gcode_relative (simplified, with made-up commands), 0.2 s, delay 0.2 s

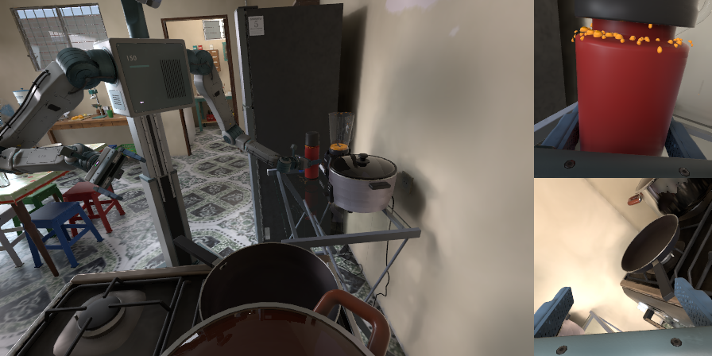R 448 -299 1152, 95 26 -17, 8 -75 -66, 110. L 459 637 913, 27 96 -9, 96 -27 0, 74. Camera 1173 -497 1422, -63 65 -42, 74 67 -6

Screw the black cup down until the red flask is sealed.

T1 G91 G1 X0.0 Y0.0 Z0.0 A0.1 B0.2 C-0.2 S110.0
T2 G91 G1 X0.0 Y0.0 Z0.0 A0.0 B0.0 C0.0 S63.8
